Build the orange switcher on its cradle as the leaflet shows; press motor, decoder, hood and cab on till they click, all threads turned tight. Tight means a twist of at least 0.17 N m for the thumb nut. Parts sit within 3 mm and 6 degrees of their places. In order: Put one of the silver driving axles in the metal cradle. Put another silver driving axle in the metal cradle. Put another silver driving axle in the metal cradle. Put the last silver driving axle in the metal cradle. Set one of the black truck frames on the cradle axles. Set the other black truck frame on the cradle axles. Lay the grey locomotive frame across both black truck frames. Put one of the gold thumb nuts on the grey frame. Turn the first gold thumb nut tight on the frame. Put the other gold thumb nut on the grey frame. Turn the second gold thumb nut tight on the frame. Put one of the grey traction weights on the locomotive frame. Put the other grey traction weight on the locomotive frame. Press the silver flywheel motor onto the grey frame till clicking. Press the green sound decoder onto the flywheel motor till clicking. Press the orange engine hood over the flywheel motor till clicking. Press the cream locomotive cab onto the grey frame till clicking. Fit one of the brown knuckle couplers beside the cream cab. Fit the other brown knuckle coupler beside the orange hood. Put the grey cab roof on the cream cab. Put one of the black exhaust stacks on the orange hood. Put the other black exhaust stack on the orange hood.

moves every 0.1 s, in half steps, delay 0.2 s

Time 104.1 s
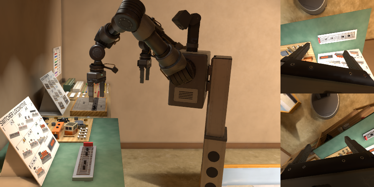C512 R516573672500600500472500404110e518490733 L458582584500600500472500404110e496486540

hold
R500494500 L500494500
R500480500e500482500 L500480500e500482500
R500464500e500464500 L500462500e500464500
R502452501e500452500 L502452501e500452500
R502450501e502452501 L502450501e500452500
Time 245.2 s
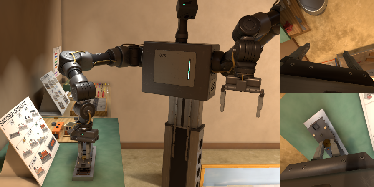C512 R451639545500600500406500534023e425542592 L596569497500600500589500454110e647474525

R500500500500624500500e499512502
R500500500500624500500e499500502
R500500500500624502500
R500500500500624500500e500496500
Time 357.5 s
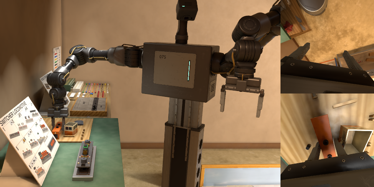C512 R394646651500600500600500509044e416540695 L596569497500600500589500454110e647475526

hold
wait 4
R500490500
R502478500
R502456500
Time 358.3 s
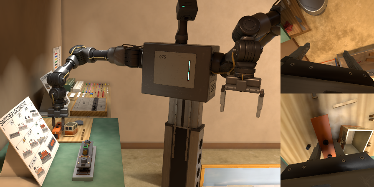C512 R394646651500600500600500509038e416540696 L596569497500600500589500454110e647475526

R505438497
R514428490
R528430479e509506512
R547446464
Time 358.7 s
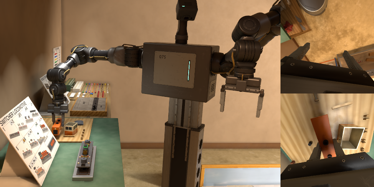C512 R394638651500600500600500509038e418540699 L596569497500600500589500454110e647475526

R564466450
R577482436
R583490426
R582492422
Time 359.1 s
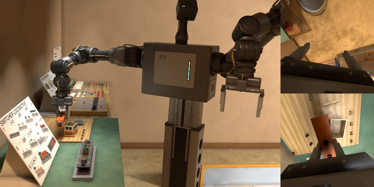C512 R405627643499600500600501509038e417539697 L596569497500600500589500454110e647475526

R579490417500498498500
R573490412
R568490407
R559492403e471482371 Le500500500
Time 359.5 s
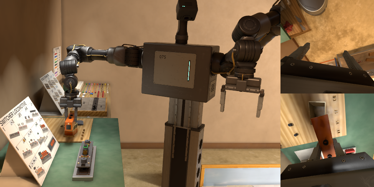C512 R419625629499600500600501509038e411538685 L596569497500600500589500454110e647475526

R554492399e481476363
R545490397e491466362
R539490396
R530490394
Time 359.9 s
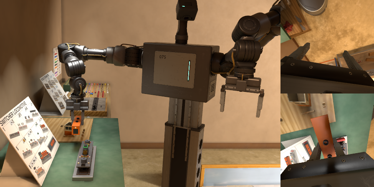C512 R431623610500600500600500510038e405535659 L596569497500600500589500454110e647475526

R526492397
R520496405
R515500418
R510502438
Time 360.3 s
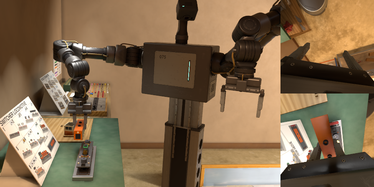C512 R438622589500600500600500510038e406531634 L596569497500600500589500454110e647475526

R506504457
R503508477
R502508489500498500500
hold
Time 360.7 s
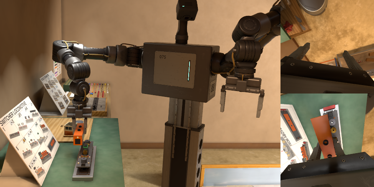C512 R440622575500600500600500510038e409531622 L596569497500600500589500454110e647475526

R500502500
hold
R500500500
hold
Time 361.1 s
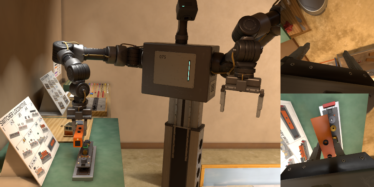C512 R440624573500600500599500511038e410532620 L596569497500600500589500454110e647475526

hold
R515500503
R530502505
R539506507e506500482
R537512508e507502480
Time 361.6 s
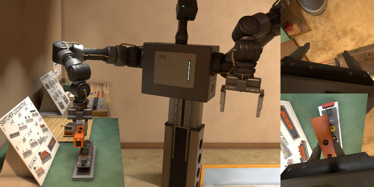C512 R442624574500600500599500511038e410532619 L596569497500600500589500454110e647475526

R524524505
R510536500
R500540500
R498534500
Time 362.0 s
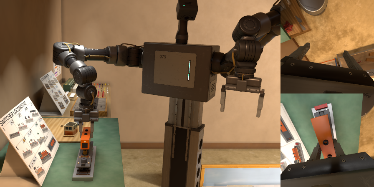C512 R448628575500600501599500510038e411534615 L597569497500600500589500454110e647475526

R500526500
R502518501
R502510500
R500506502
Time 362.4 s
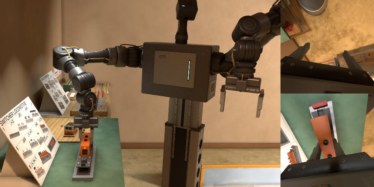C512 R448634575500600500599500510038e412538615 L596569497500600500589500454110e647475526

R500504502500500500500
hold
hold
R500506500
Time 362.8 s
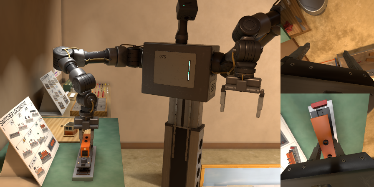C512 R448635575500600500599500510038e412539615 L596569497500600500589500454110e647475526

R500512500
R500516500
R500520502
R499522502
R500524502
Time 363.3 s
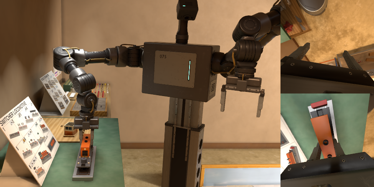C512 R448635575500600500599500510038e412539614 L597569497500600500589500454110e647475526

hold
hold
hold
R500518502
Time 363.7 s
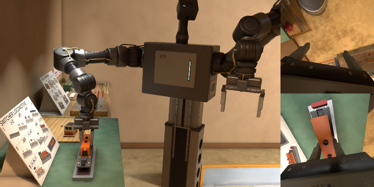C512 R448635574500600500599500510038e412539614 L597569497500600500589500454110e647475526

R500512502
R500506502
R500500502
R500498502
R500496502
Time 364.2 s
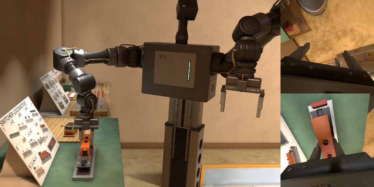C512 R448635574500600500599500510038e412539615 L596569497500600500589500454110e647475526

R500494502
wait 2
R500498502
R500500502500500500510
R500502502
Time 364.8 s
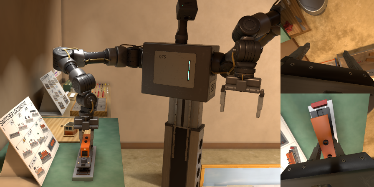C512 R448635574500600500599500510038e412539615 L596569497500600500589500454110e647475526

hold
hold
hold
hold
hold
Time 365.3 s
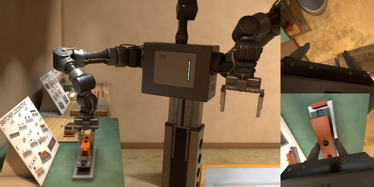C512 R448635575500600500599500510048e412539615 L596569497500600500589500454110e647475526

R500490500
R500478500500500500522
R499460502
R497448511500502500500e494460516
R488444528500504500500
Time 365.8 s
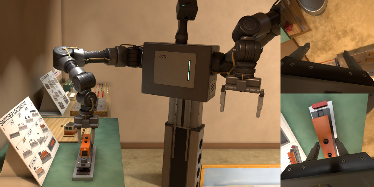C512 R448633575500600500599500510059e412538615 L596569497500600500589500454110e647475526

R477454549500506500500e484454553
R466472572500508500500e481466575
R460490588500510500500e478486596
R454500600502510500500e476504615
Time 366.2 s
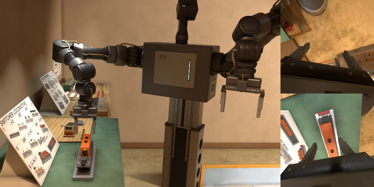C512 R445622581500600500600500507070e409530622 L597569497500600500589500454110e647475526

R451504604502510500500
R451506604500512500500
R454510606500512500500
R453508604500512500500
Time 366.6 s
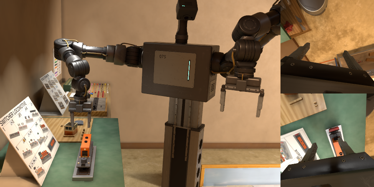C512 R434623604500600500600500499070e405530651 L596569497500600500589500454110e647475526

R451508604500512500500
R451506604500510500500
R451506602502510501500
R453506602502508501500
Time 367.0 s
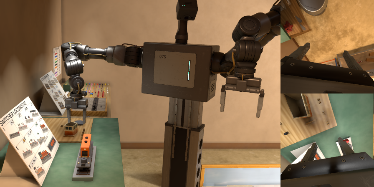C512 R426624623500600499600500492070e407535673 L596569497500600500589500454110e647475526

R454508600500508500500
R460512590500508500500e551508591
R465518576e538488563
R474522554502504501500e520480532
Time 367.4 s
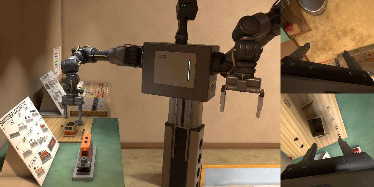C512 R416626643501600499599499486070e417540698 L596569497500600500589500454110e647475526

R483524531e510484516
R491520514500502502500e501488504
R497516505e500492500
R500510502
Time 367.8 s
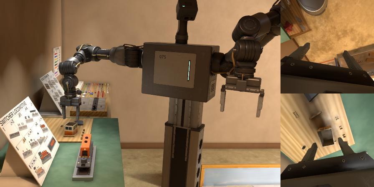C512 R412630653500600500599500483070e423538707 L596569497500600500589500454110e647475526

hold
R500502500
R500502500
hold
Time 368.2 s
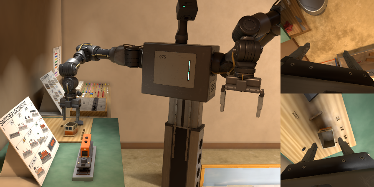C512 R412632653500600500599500483070e423537707 L596569497500600500589500454110e647475526

hold
hold
R502518500
R500538500
R500552500
